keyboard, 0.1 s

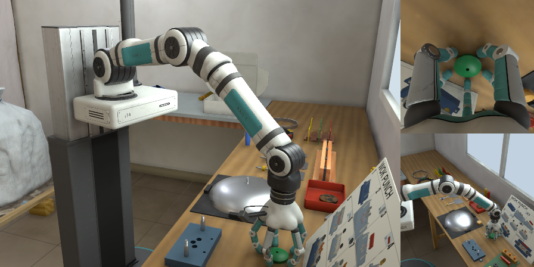R 201 567 792, 0 100 0, 62 0 78, 70, tips 0 -43 147, 41 -13 146, 25 35 146, -25 35 147, -40 -13 147. Base. Camera 578, 0 31 95, 100 -1 0

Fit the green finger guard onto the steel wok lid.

> x4 thumb 0 3 0 index -3 1 0 middle -2 -2 0 ring 2 -2 0 little 3 1 0
